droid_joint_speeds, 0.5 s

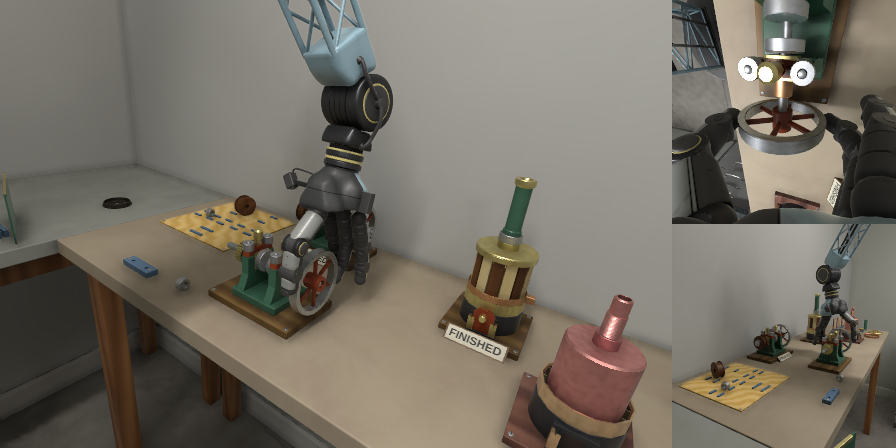R joints 18 37 -7 110 2 47 -14, 564 -242 950, -24 5 -97, 95 -20 -24, 102, tips 0 -66 176, 30 102 174, 0 59 178, -30 95 176. Torso joints 566. Base. Camera 68 -464 1253, 87 35 -36, 40 -91 9

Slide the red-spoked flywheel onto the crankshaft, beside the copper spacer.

[-0.03, -0.01, 0.01, 0.01, 0.01, -0.01, 0.03, 0.43, 0.000, 0.000, 0.000, 0.000, 0.000, 0.000, 0.000, 0.000, 0.000, 0.000, 0.000, 0.000, 0.000, 0.000, 0.000, 0.000]
